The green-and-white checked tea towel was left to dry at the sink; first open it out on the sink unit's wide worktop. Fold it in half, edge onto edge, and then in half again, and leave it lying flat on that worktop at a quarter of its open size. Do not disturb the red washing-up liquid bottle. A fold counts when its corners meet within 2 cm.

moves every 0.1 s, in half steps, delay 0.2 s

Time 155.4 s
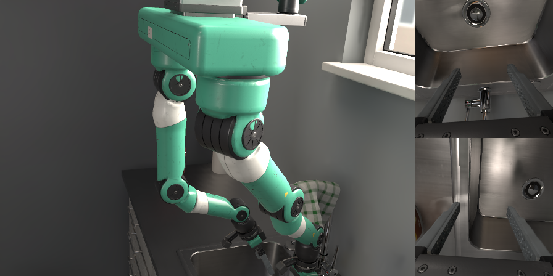C519 R580719503500600500469500595080e550614471 L563718553546588515469500595080e483636527

hold
B497503501
B489512502
B479523505
B470533507
B464540509
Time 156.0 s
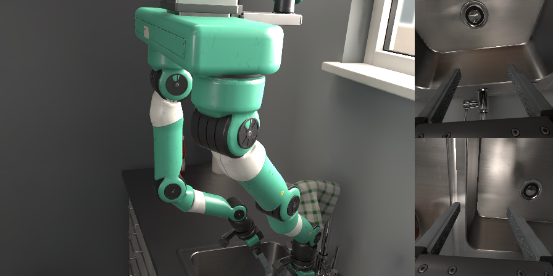C519 R574719506500600500468500595080e545614474 L557718556545588515468500595080e477636530

B461543509
B462543509
B466538508
B473530506
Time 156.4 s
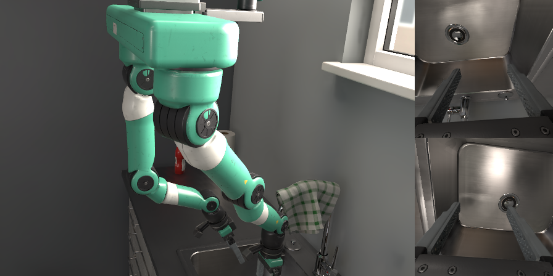C519 R552719520500600500465500594080e524614487 L534718570545588516466500594080e455636541

B482520504
B492509502
B499505501
B501509502
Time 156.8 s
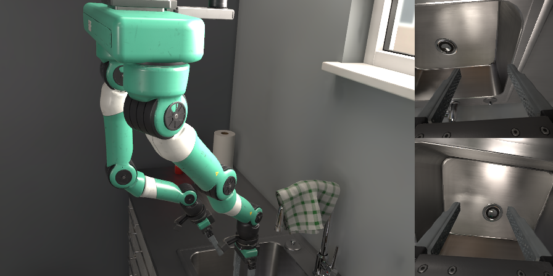C519 R540719528500600500464500593080e512614494 L521718577545588517464500593080e443636547

B500518504
B499527505
B499536506
B499543508
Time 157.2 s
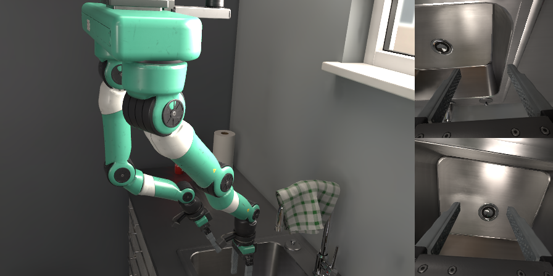C519 R537719536500600500463500593080e510614501 L517718586545588518463500593080e440636553

B498549509
B498555510
B498560511
B498564512
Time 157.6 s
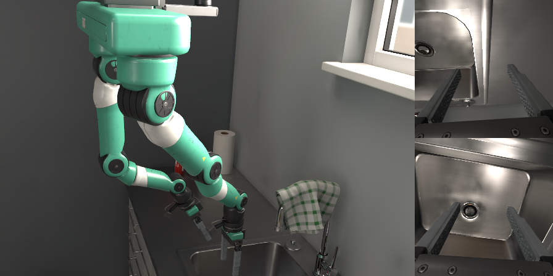C519 R529719555500600500461500592080e502614521 L508718604544588519461500592080e431636572

B498567513
B497569513
B497570513
B498571513
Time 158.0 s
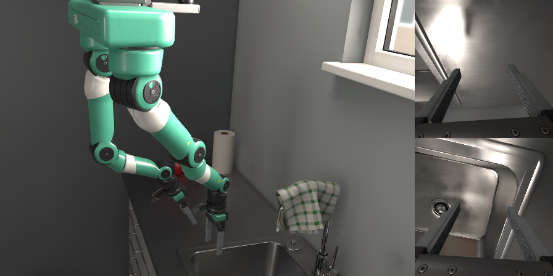C519 R515719585500600500457500590080e490614549 L493718633544588520458500591080e417636597

B498571513
B498569513
B497566513
B498562512
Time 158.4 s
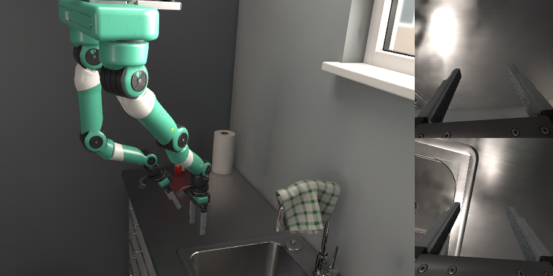C519 R500719615500600500454500589080e476614579 L475718662543588522454500589080e401636623

B498558511
B498553510
B499547509
B499541507
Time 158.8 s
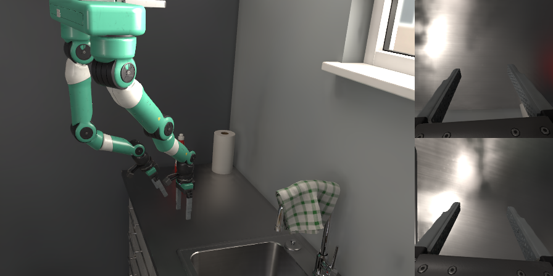C519 R484719642500600500451500587080e463614603 L458718688542588524451500587080e386636645

B499533506
B499525505
B500517504
B500510502
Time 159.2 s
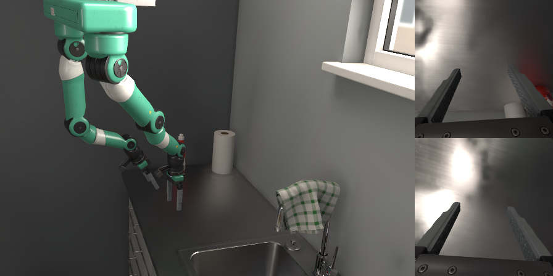C519 R476719655500600500449500586080e455614617 L449718700541588524449500586080e378636657

hold
hold
hold
hold
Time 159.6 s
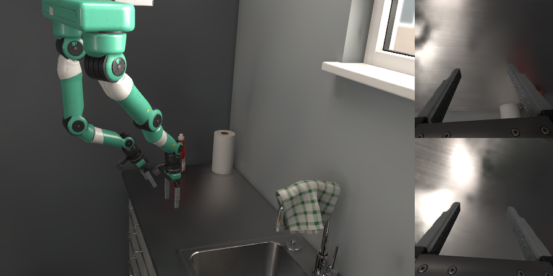C519 R476719656500600500449500586080e454614619 L449718702541588524449500586080e376636659

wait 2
L503496507506504501500
L506490518514508501500
L513480534524514502500
L517470549536522502500
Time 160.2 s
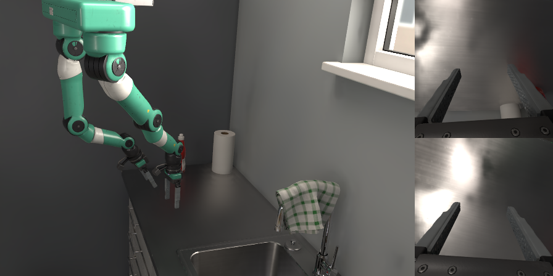C519 R476719656500600500449500586080e454614619 L449717703541587526451498587080e376636659

L526458562549530503500
L535442570561538504500
L546424575572546507500
L557406573582552509500
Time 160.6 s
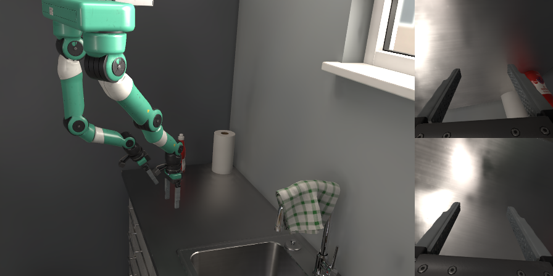C519 R476719656500600500449500586080e454614619 L452712710544581538462479590080e377636659

L567390565592558511500
L578374551599562515500
L587362533607568517500
L601348506615572519500
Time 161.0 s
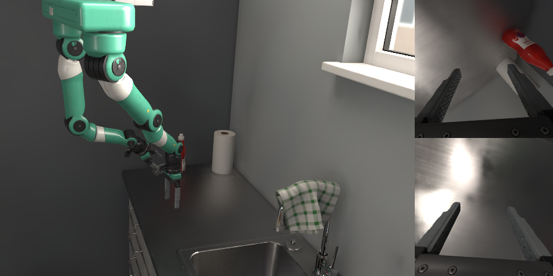C519 R476719656500600500449500586080e454614619 L463694723557558558495432573080e378636660

L618338470621578518500
L636326427626586513500
L667298369630596500500
L689268308625606484500
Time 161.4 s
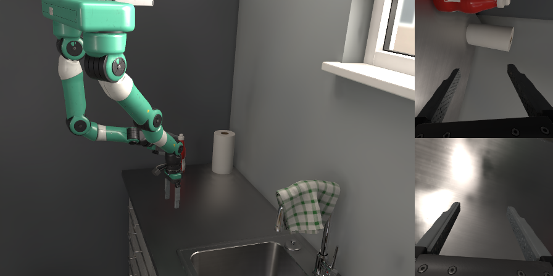C519 R476719656500600500449500586080e454614619 L479672723575529559521404520080e380635661

L690244261612612469500
L662250234601612464500
L616276227592606468500
L572314238589596472500
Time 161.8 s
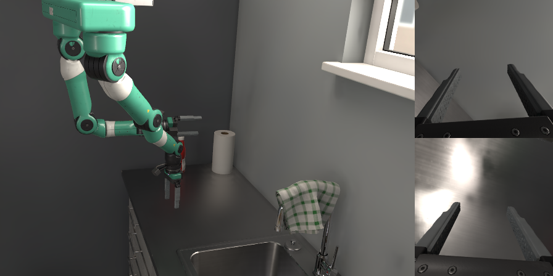C519 R476719656500600500449500586080e454614619 L509634692599493514501416446080e393634665

L536352260585586479500
L512388291580574484500
L496416326575562489500
L488440359568550491500
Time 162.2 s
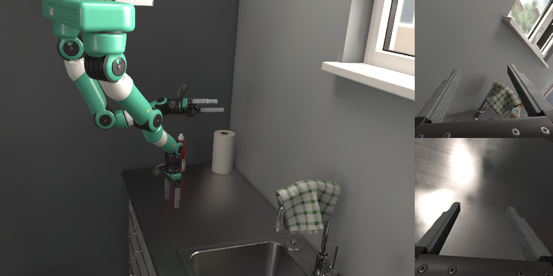C519 R476719656500600500449500586080e454614619 L522602646586489451451459423080e411627666

L485454392559540493500
L486466419550530495500
L487476441540522497500
L491482461531516499500
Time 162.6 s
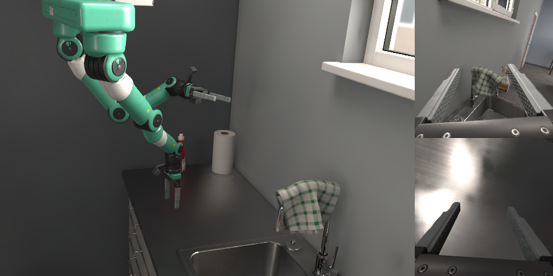C519 R476719656500600500449500586080e454614619 L520594627573505432433486427080e423619664

L493488476521510499500
L496494489
L497498495
hold
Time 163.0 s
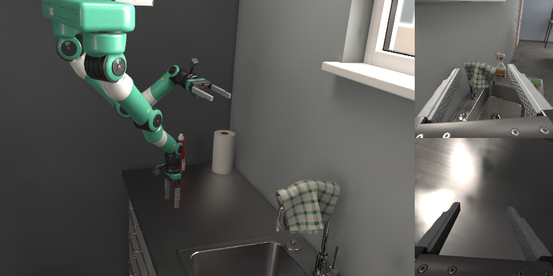C519 R476719656500600500449500586080e454614619 L519591621567516427426499432080e428615663

hold
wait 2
R506504501504502499500
R514508501508506500500
R524514502517512498500
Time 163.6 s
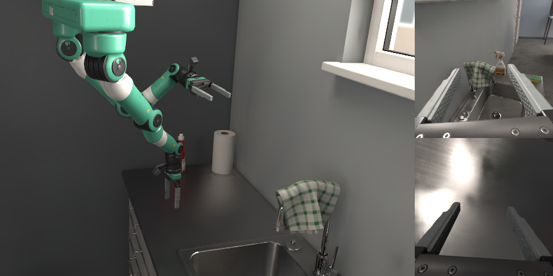C519 R476719656500600500449500586080e454615619 L518591621566517427426500433080e428615663

R536518502523516497500
R549522499530522495500
R568518498537528490500
R588512492543534483500
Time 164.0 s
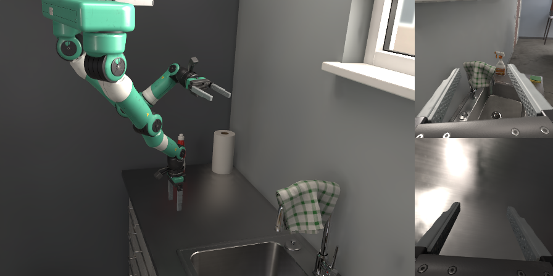C519 R482722657502599514458488590080e455618613 L518591621566517427426500433080e428615663

R614498480547538474500
R648476465548540460500
R687444441548542444500
R727398410543542422500
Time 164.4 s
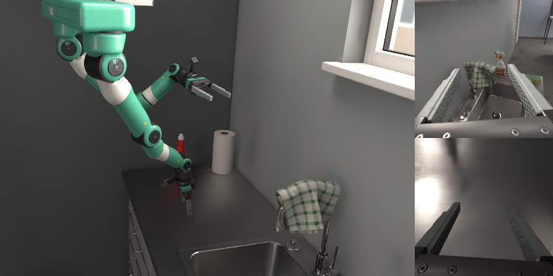C519 R498722654518592534472471592080e454626600 L518591621566517427426500433080e428615663

R761336371533542397500
R777264327516540372500
R764192289496538353500
R717128262473536337500
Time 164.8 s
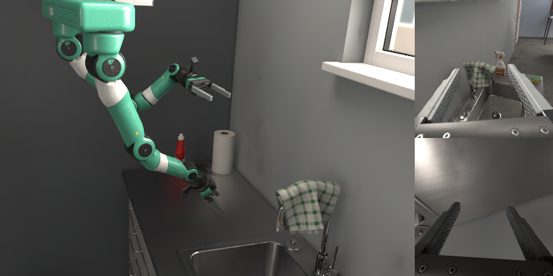C519 R538699637567561542476465590080e450631586 L518591621566517427426500433080e428615663

R645082253448534329500
R559062269422532325500
R475078317400532332500
R413130389385530345500
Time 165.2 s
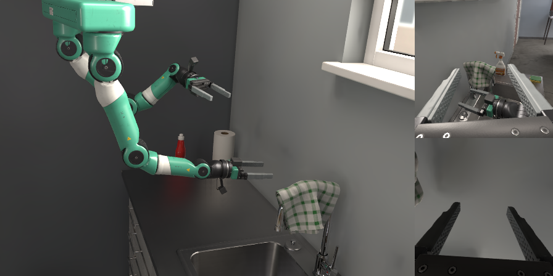C519 R568636599597486521480509598080e449632577 L518591621566517427426500433080e428615663

R384204460372528363500
R384286514366526382500
R402364542361526399500
R429432549359528417500
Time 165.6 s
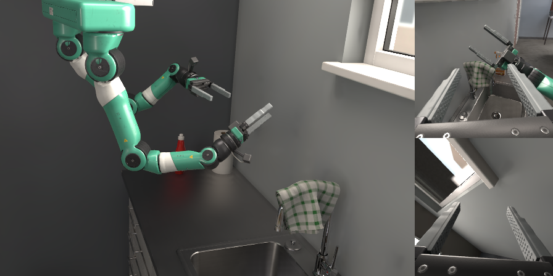C519 R553582586566436539527569568080e452631570 L518591621566517427426500433080e428615663

R458486539362530432500
R484528517364532447500
R506556485369534461500
R520572449376536475500
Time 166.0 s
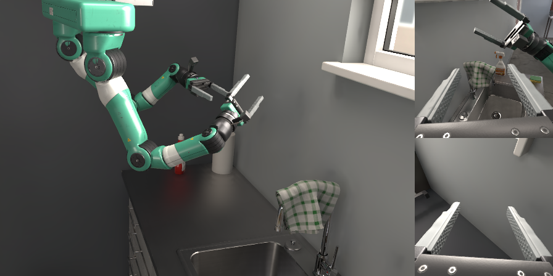C519 R543576593552462577568573490080e459628563 L518591621566517427426500433080e428615663

R528576418386538485500
R527572393397540494500
R523566376407542501500
R515554366419542505500
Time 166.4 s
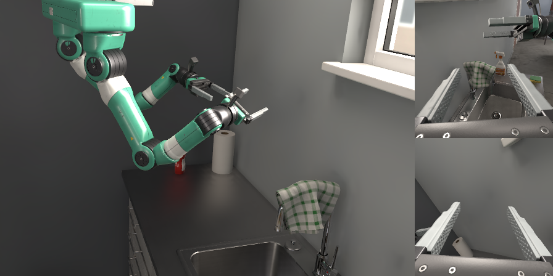C519 R547587582565502576567546441080e464623555 L518591621566517427426500433080e428615663

R508544364430540510500
R500534370442536511500
R493524383452532511500
R489516401462528512500
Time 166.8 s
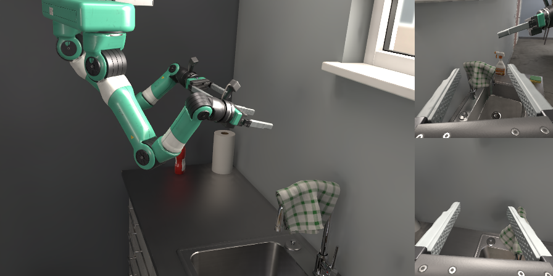C519 R549596558580535549547514413080e466620548 L518591621566517427426500433080e428615663

R488510419471524510500
R491506442480518508500
R494504466
R496502483
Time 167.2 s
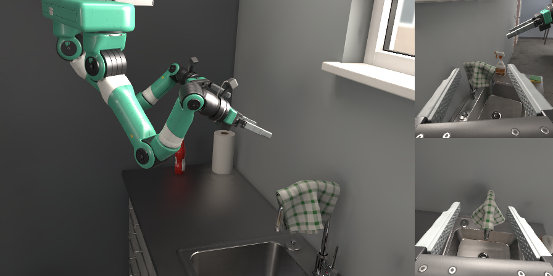C519 R547598545583546531535501406080e467618545 L518591621566517427426500433080e428615663

R497502493498502501500
hold
hold
hold
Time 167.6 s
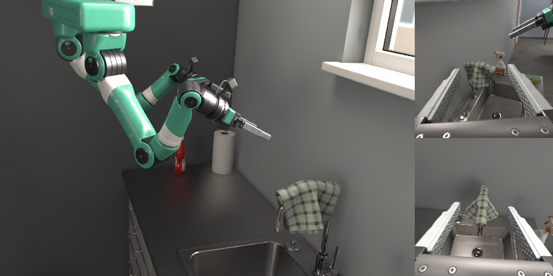C519 R547598543583547529533500406080e467617544 L518591621566517427426500433080e428615663

L500502500
R501508502e500508500 L500508500e502506500
R501520502e500522500 L500520500e502518500
R500536500e500538500 L500536500e502534500
R500550500e498550501 L500550500e500548500
R500562500e493560504 L500564500e498556500
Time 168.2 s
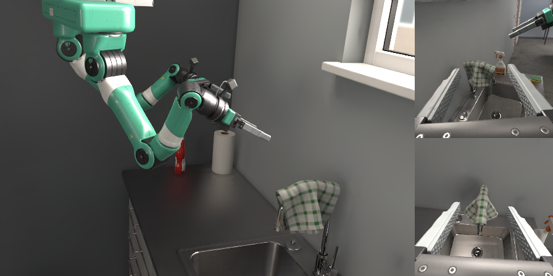C519 R547601544583547529533500406080e467620544 L519594621566517427426500433080e428618663

R500566500e493560504 L500566500e496558499
R500562500e495558503 L500562500e498556500
R500556500e498556501 L500556500e500554500
R500550500e500552498 L500550500e502552500
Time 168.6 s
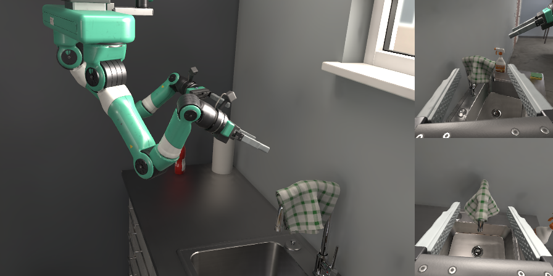C519 R547610544583547530534500406080e466630545 L519603621566517427426500433080e427627663

R500550500e500552498 L500552500e502552500
R500552500e500552500 L500552500e502552500
R500554500e500554500 L500554500e502552500
R500554500e500554500 L500554500e502552500
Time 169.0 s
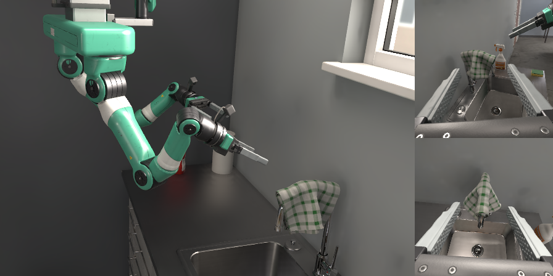C519 R547619544583547530533500406080e466638545 L519612621566517427426500433080e427636663

R500552500e500554498 L500552500e502552500
R500552500e500554498 L500552500e502552500
R500552500e500554498 L500552500e502552500
R500552500e500554498 L500552500e502552500
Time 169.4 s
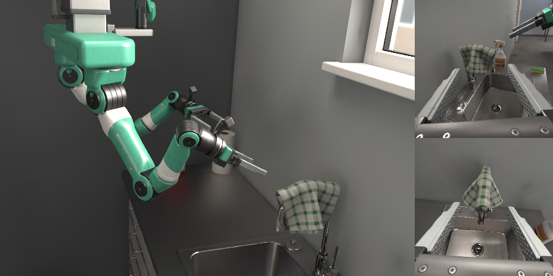C519 R547628544583547530533500406080e466647545 L519621621566517427426500433080e427645663

R500548500e502552499 L500550500e504552501
R500540500e507548496 L500540500e506548501
R500528500e505534495 L500528500e506534501
hold
